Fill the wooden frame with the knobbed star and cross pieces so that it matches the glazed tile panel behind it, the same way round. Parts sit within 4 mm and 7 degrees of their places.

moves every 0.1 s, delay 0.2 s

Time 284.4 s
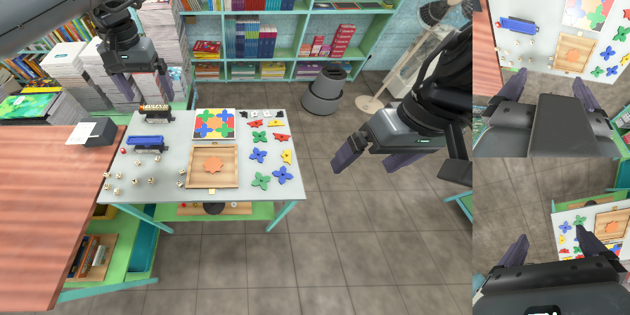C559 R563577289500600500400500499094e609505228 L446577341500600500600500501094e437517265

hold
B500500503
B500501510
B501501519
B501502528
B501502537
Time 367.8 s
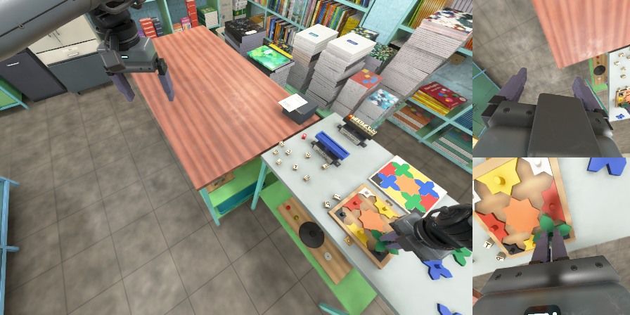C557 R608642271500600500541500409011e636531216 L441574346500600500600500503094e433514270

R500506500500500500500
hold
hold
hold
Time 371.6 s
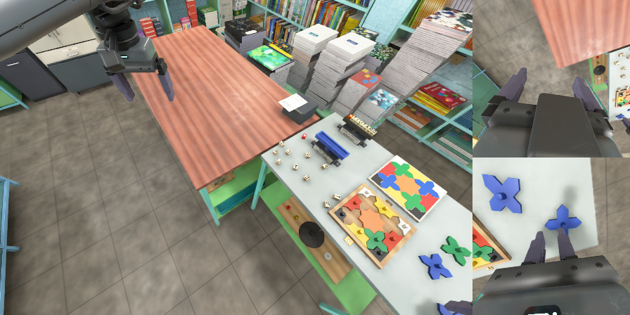C557 R638643226500600500540500409028e620512185 L441574346500600500600500503094e433514270

R501505498
R500503500
hold
hold
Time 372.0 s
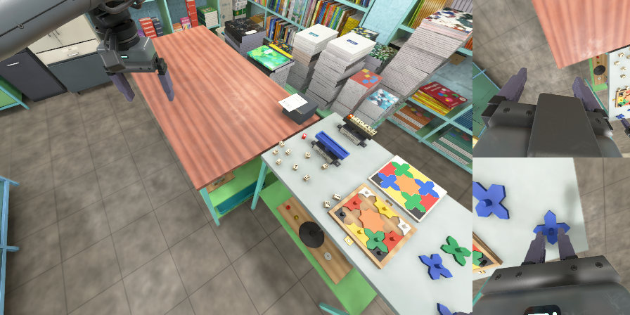C557 R640645224500600500541500409028e621513185 L441574346500600500600500503094e433514270

hold
R500505500
R500510500
R500511500
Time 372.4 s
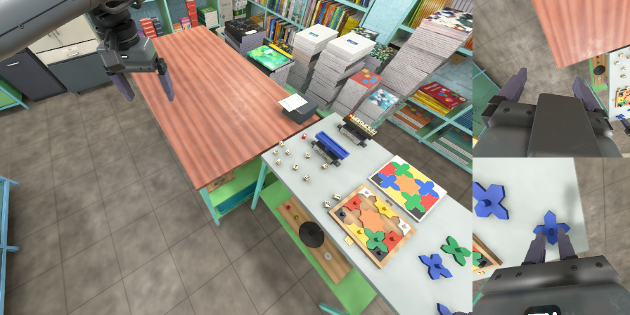C557 R640646223500600500541500409028e621514185 L441574346500600500600500503094e433514270

R500510500
R499506500
R500502500
hold
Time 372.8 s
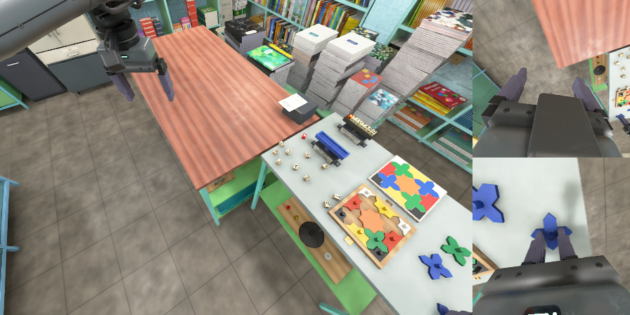C557 R640650223500600500541500409028e624516187 L441574346500600500600500503094e433514270

R500500500500500500472
hold
hold
hold
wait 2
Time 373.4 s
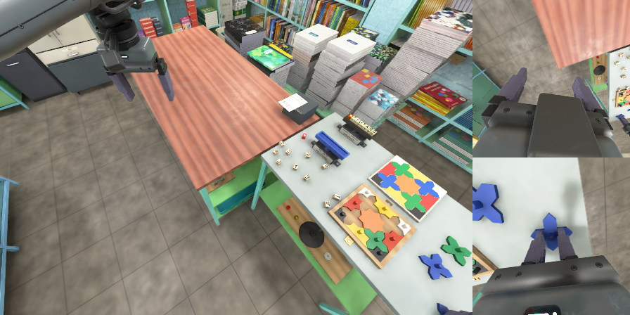C557 R640651223500600500541500409020e624516187 L441574346500600500600500503094e433514270

hold
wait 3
R500495500
R499489500
R499483502500499500500
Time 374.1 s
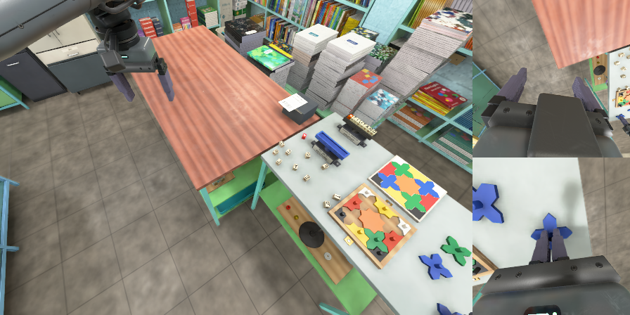C557 R640651223500600500541500409011e624516187 L441574346500600500600500503094e433514270

R497480506
R491482514500498501500
R485487524500496501500
R478493535500496500500
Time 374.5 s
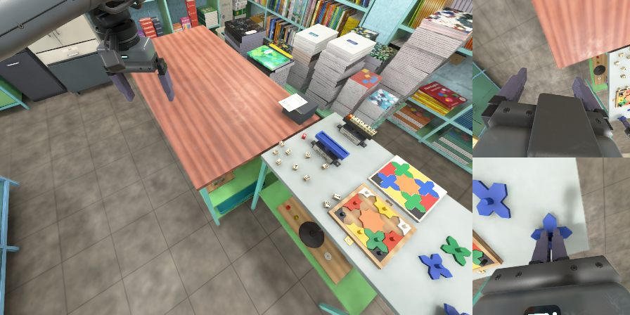C557 R639644225500600500541500409011e620512185 L441574346500600500600500503094e433514270

R473498542500496500500
R472500545500496500500
R471500546500495500500
R471500545500495500500
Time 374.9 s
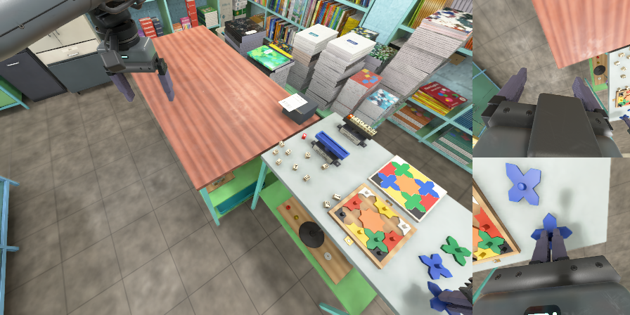C557 R628640241500600500547500412011e624514194 L441574346500600500600500503094e433514270

R471500545500496500500
R471500546500496500500e516520539
R471500547501496500500e512521542
R472500546501496500500e508520544
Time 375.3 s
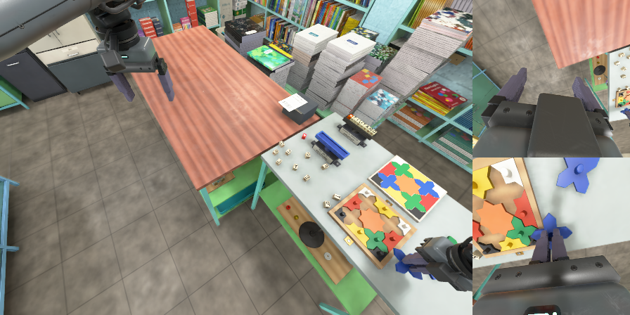C557 R616640259500600499553500415011e630520205 L441574346500600500600500503094e433514270

R472499545500495500500e500513547
R474500541500495500500e492504545
R478503535501496501500e487499539
R485507524501497501500e489499529
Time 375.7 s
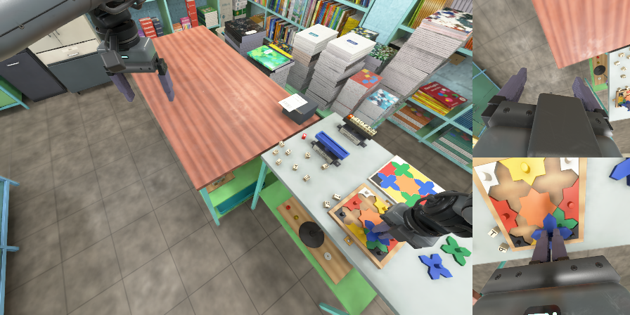C557 R603640279501600499558499419011e633528226 L441574346500600500600500503094e433514270

R491512513501497500500
R496513505
R499510501
R501505500
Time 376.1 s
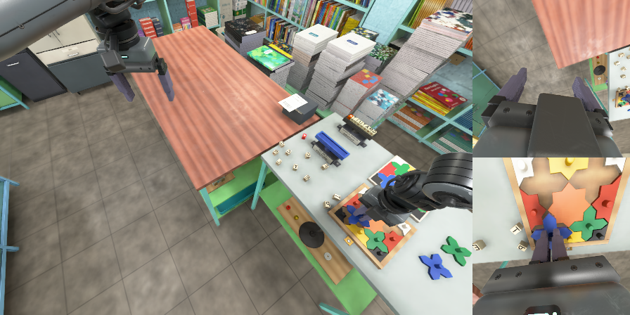C557 R596644290500600500563500422011e628529241 L441574346500600500600500503094e433514270

hold
hold
hold
R500501499
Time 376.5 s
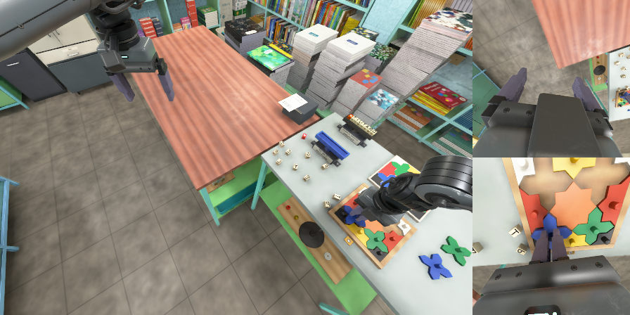C557 R596646290500600500563500422011e628529241 L441574346500600500600500503094e433514270

R500502499
R500504500
R500506500
R500506500
R500504500
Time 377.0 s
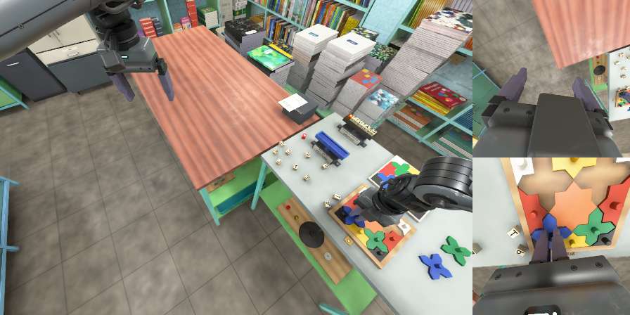C557 R596648290500600500563500422011e628530242 L441574346500600500600500503094e433514270

R500502500
hold
hold
R500500500500500500518
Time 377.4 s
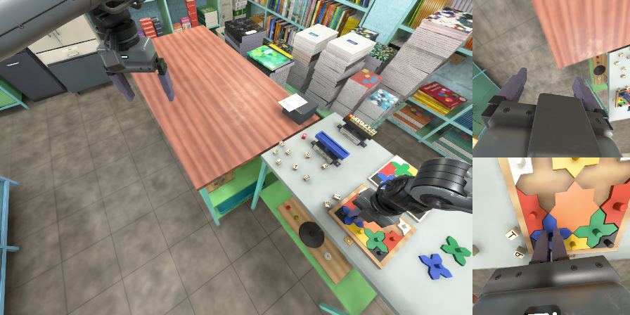C557 R596649290500600500563500422011e628531243 L441574346500600500600500503094e433514270

hold
hold
hold
hold
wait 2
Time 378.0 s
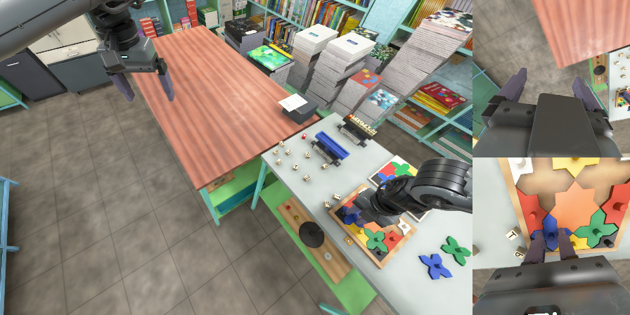C557 R596649290500600500563500422029e628531243 L441574346500600500600500503094e433514270

hold
R500496500
R500491499
R503488498
R507487495
R516490489499499500500
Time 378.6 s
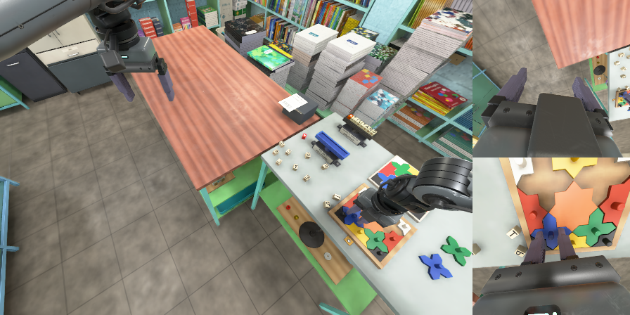C557 R596646290500600500563500422029e628529240 L441574346500600500600500503094e433514270

R525496483499498500500
R532499478500498500500
R535500475500498500500e510501463
R536501473500498500500e503494466
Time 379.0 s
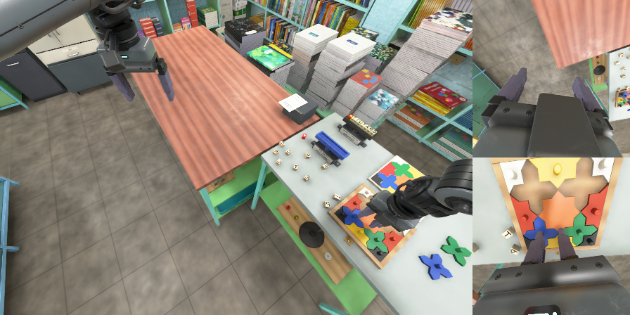C557 R603643285500600500564500423029e632529232 L441574346500600500600500503094e433514270

R537500473500498500500e498489469
R538500473e495486474
R538500473500499500500
R537500474500498500500
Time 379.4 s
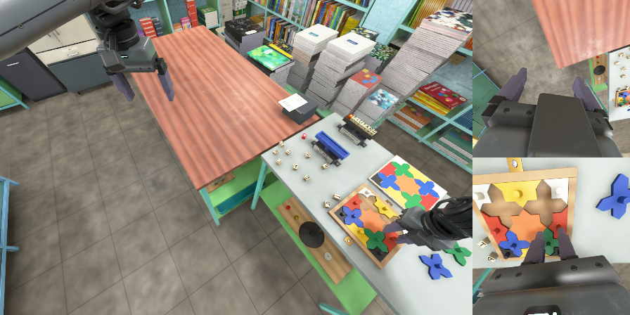C557 R621643273499600500566501425029e634526214 L441574346500600500600500503094e433514270

R537500474500498499500
R535500475
R530500478499499500500
R522502484499498500500
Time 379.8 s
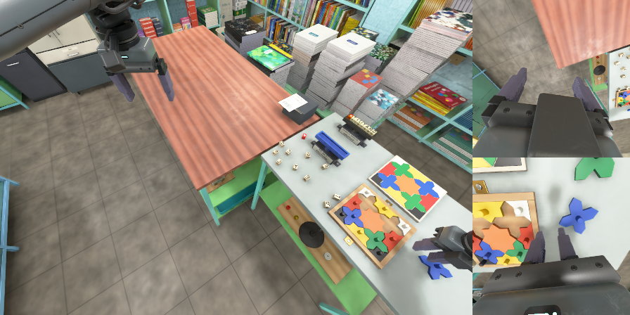C557 R636643263500600500568501427029e631522207 L441574346500600500600500503094e433514270

R513504491
R506506496
R501506499
hold
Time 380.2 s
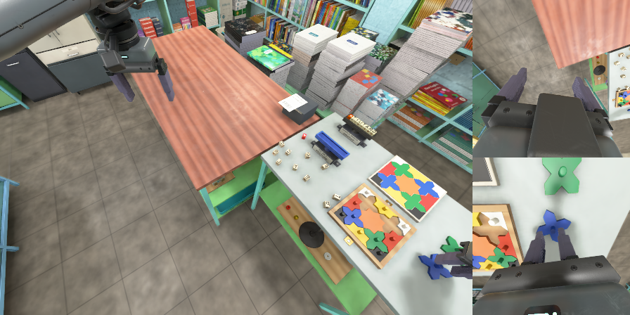C557 R647644255500600500569500428029e631521205 L441574346500600500600500503094e433514270

R500501501
hold
R500500500
R500501500
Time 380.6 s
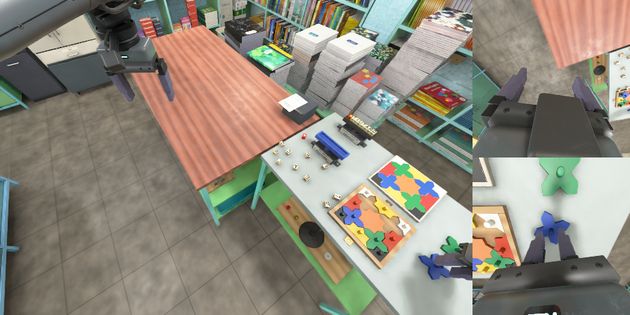C557 R647646255500600500569500428029e631521205 L441574346500600500600500503094e433514270

R500505500
R500509500
R500510500
R500510499
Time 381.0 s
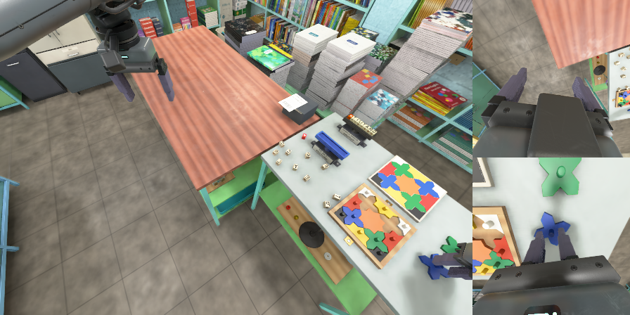C557 R647648255500600500569500428029e632523206 L441574346500600500600500503094e433514270

R500506499
hold
R500500500
R500500500500500500471
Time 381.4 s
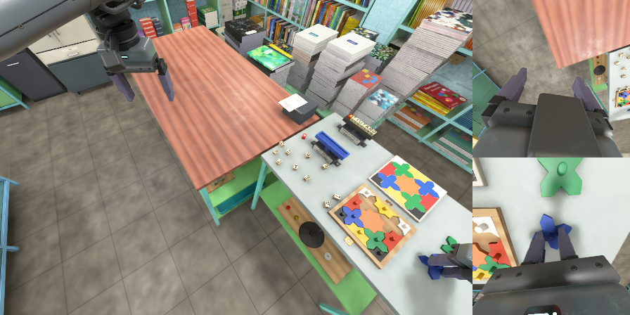C557 R647651255500600500569500428029e633525206 L441574346500600500600500503094e433514270

hold
hold
hold
hold
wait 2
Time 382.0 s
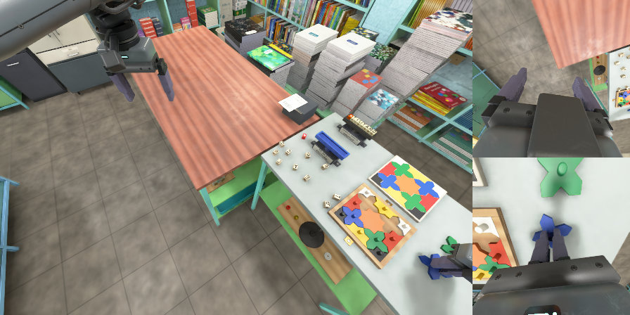C557 R647651255500600500569500428011e633525206 L441574346500600500600500503094e433514270

hold
R500495500
R500489500
R499484502
R497481505500502500500
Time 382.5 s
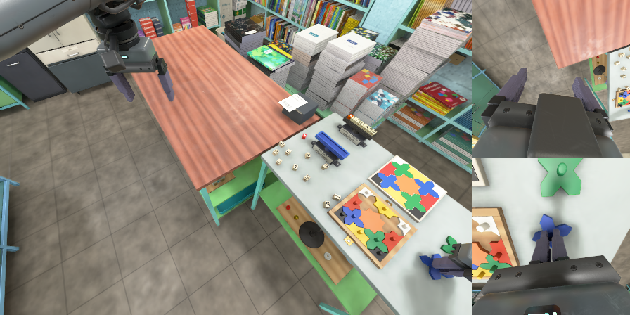C557 R647649255500600500569500428011e633524206 L441574346500600500600500503094e433514270

R492482512500505500500
R486486520500507500500
R480492528500508500500
R477498533500509500500
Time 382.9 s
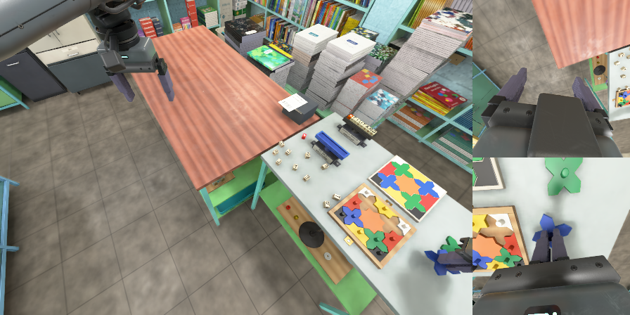C557 R643641260500600500564500423011e630520205 L441574346500600500600500503094e433514270

R475500536500509500500
R475500536500509500500e508515524
R477501532500509500500e506514524
R481503527501508500500e505514522
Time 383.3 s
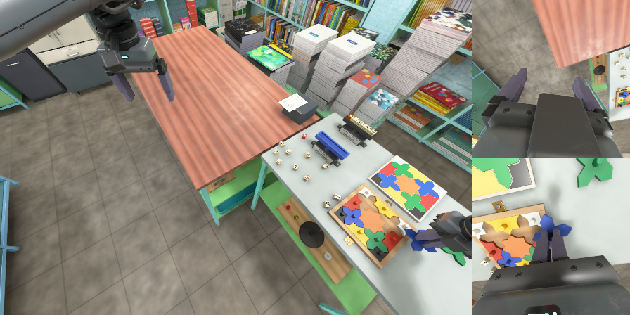C557 R632640275500600500553500415011e634526215 L441574346500600500600500503094e433514270

R488508518501506500500
R494513510500504500500
R497513504500502501500
R499510501
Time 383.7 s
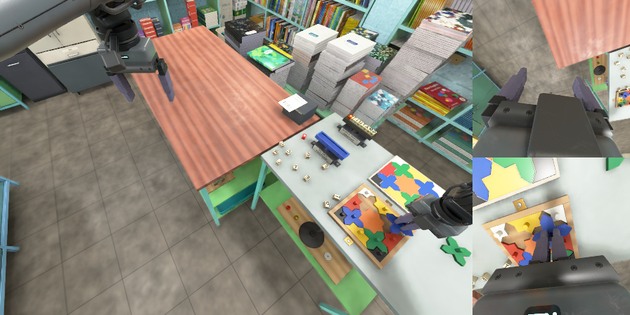C557 R626644284500600500544500410011e636533223 L441575346500600500600500503094e433514270

hold
hold
R500500500500500499500
hold
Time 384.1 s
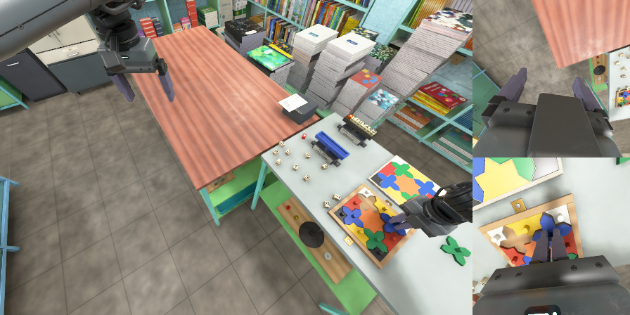C557 R626646284499600500544500410011e637534223 L441574346500600500600500503094e433514270

hold
R501501500
R501502500
R500504500
R500506500
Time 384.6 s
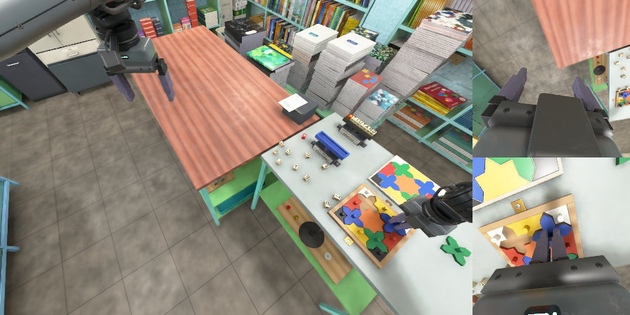C557 R626647284500600500544500410011e637535224 L441574346500600500600500503094e433514270

R500506500
R500505500
hold
hold
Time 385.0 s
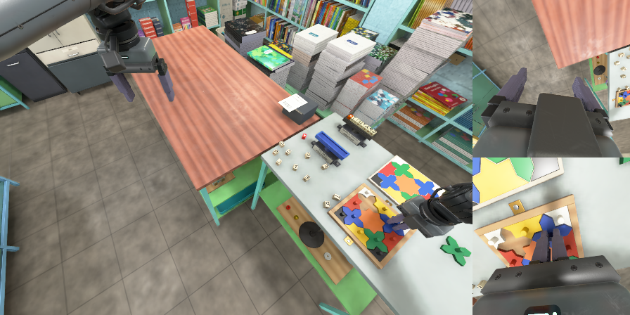C557 R626649284500600500544500410011e637536224 L441574346500600500600500503094e433514270

R500500500500500500518
hold
hold
hold
hold
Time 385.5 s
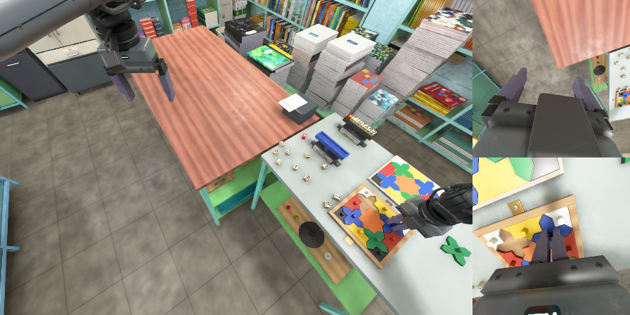C557 R626649284500600500544500410014e637536224 L441574346500600500600500503094e433514270

hold
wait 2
R500496500
R500491500
R504488498
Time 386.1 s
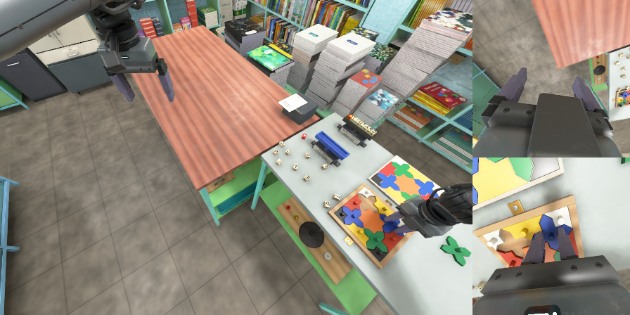C557 R626649284500600500544500410029e637536224 L441574346500600500600500503094e433514270

R509487496
R520490491500501500500
R531496486
R540499482
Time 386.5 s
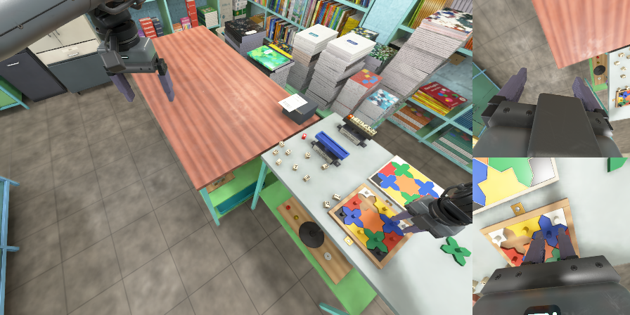C557 R631644282500600500543500410029e636532220 L441574346500600500600500503094e433514270

R546500480500501500500
R548500479
R547500479500501500500
R544500481
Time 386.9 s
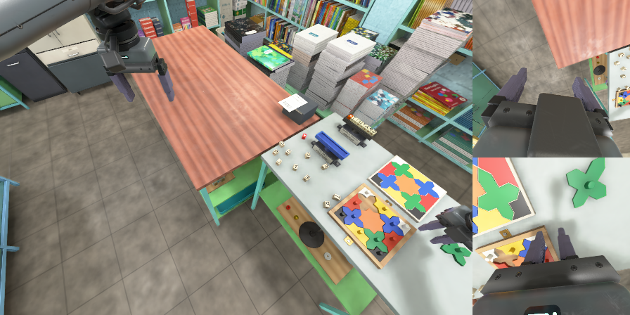C557 R650643274500600500542500409029e636530214 L441574346500600500600500503094e433514270

R539500483500501500500
R528502488
R516504493
R507506497
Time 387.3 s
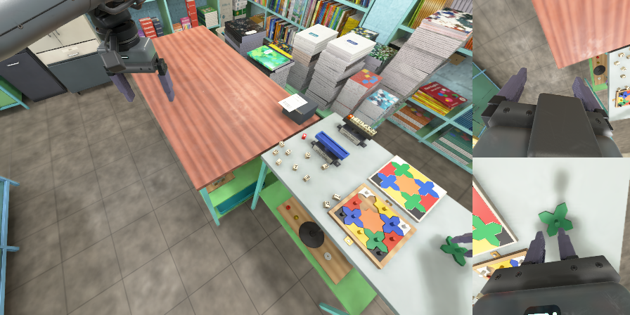C557 R666643267499600500541500409029e636530212 L441574346500600500600500503094e433514270

R503506499
hold
hold
hold
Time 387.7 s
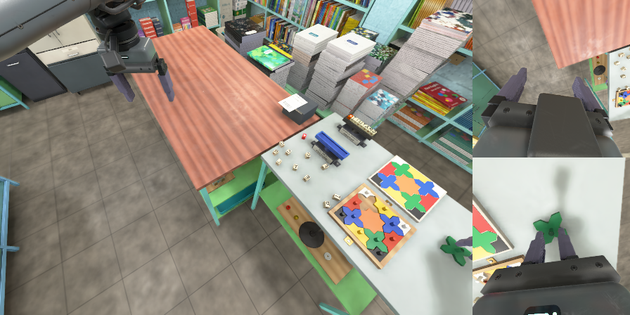C557 R669646266500600500541500409029e637532213 L441574346500600500600500503094e433514270

R499505500
R499510500
R499512500
R500510500
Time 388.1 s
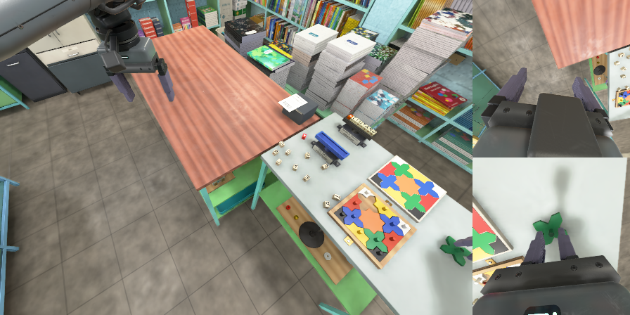C557 R669648266500600500541500409029e637533213 L441574346500600500600500503094e433514270

R501506500
hold
R500500500
R500500500500500500472
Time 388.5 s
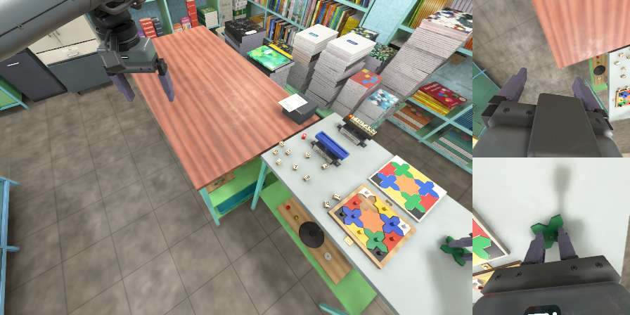C557 R669651266500600500541500409029e638535214 L441574346500600500600500503094e433514270

hold
hold
hold
hold
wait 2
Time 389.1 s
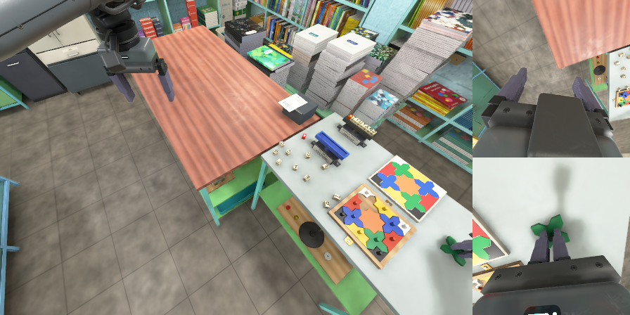C557 R669651266500600500541500409011e638535214 L441574346500600500600500503094e433514270

hold
R500495500
R499489500e495490500
R498483501500499500500
R495480503500497500500
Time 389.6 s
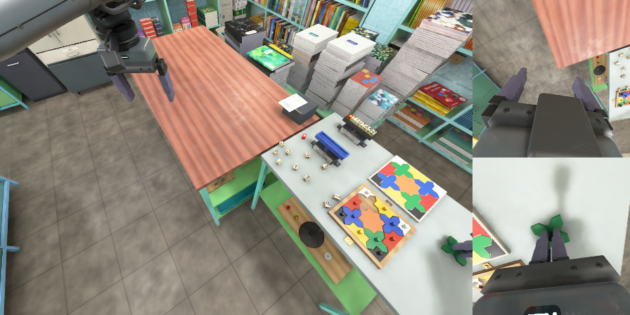C557 R669649266500600500541500409010e638534214 L441574346500600500600500503094e433514270

R486481510500492500500
R477486516500488500500
R467493523500486500500
R460498527500486500500
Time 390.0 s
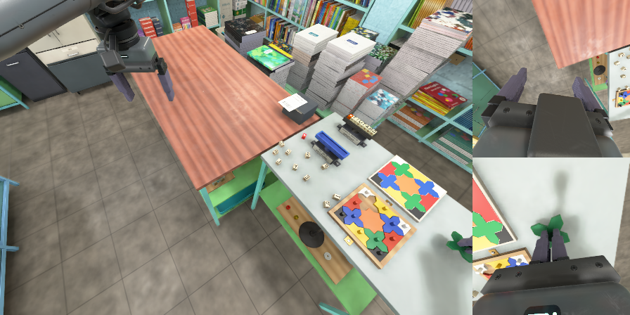C557 R665641269500600500549500413010e635528213 L441574346500600500600500503094e433514270

R456500529500486500500
R456500530500486500500
R457500530500485501500
R456500530500485501500e494499527
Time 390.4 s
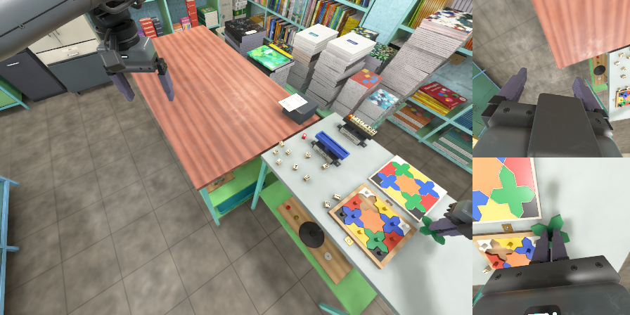C557 R644640282501600500569500427010e633527221 L441574346500600500600500503094e433514270

R456500530500486500500e490496530
R457500529500486500500
R462501526500486501500
R469502522500487501500
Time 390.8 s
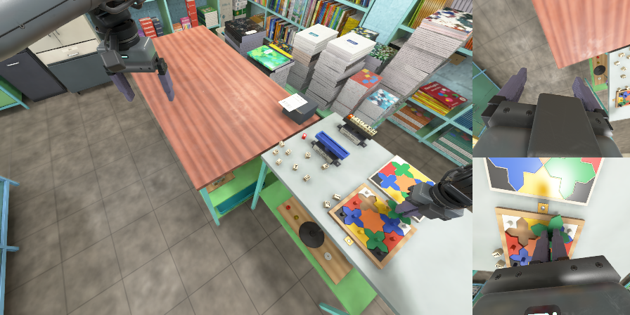C557 R624640295500600500583500445010e629526234 L441574346500600500600500503094e434514270

R479508515501489500500
R488513508501493500500
R495513502500497500500
R499509501500499500500
